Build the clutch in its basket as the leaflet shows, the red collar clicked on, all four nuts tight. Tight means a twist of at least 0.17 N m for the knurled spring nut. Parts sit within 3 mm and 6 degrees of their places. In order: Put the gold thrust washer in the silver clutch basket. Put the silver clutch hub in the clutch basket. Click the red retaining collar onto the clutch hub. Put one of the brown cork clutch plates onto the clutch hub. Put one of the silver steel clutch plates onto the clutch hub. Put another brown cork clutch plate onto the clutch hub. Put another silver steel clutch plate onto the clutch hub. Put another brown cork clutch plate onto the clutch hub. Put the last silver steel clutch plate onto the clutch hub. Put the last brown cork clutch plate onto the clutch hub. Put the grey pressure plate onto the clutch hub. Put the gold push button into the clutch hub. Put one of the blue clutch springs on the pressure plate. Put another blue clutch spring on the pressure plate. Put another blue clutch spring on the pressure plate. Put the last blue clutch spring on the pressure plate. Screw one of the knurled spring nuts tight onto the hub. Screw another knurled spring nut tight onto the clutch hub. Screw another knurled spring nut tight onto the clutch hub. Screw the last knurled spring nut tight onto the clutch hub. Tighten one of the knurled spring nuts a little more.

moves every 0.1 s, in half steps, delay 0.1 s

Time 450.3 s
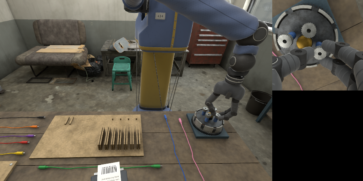C535 R599618372499600500586501449009t500484676i515516678m485515678e503486400

R501496502500540500500t500518492i500484494m500485494
R501498504500544500500t500520490i500483493m500483493e497520497
R501498504500548500500t500522490i500483493m500481492
R501498502500550500500
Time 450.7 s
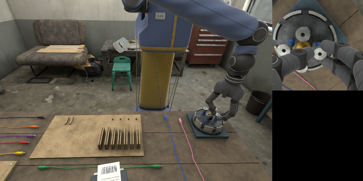C535 R599618373500600500567500426009t500484676i515514678m485517678e502489400

R501498502500550500500m500479491
R498498501501548502500i500486494m500478491e501518498
R498498501501546502500
R496498501498536501500i500490495m500476490
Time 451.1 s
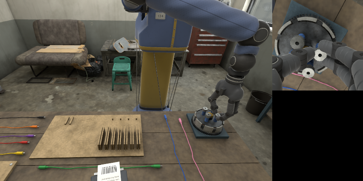C535 R600618373500600501537501407007t500485676i515510677m485519679e501493399

R496498499498526501500
R496498499500516500500
hold
hold
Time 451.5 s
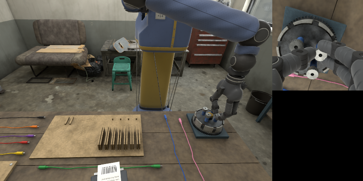C535 R600617373500600501524501403006t500486675i515509676m485519679e500496399

R494488500498504501500t500510495i500496498m500487495
R493480498498500501500t500501500i500501500m500499500
R493474498498486501500t500499500i500502500m500501500
R493472498498468501500t500498500i500503500m500502500e501470504
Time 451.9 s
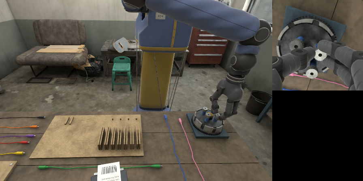C535 R600617373500600501527501404009t500484676i515510677m485520679e500495399

R493480498498446501500t500497499i500504500m500503499e505466505
R495492497500428500500t500492500i500510500m500507499e507474504
R499500498500424500500t500492500i500511500m500504499e514476505
R502506499501432502500t500494501i500509501m500501500
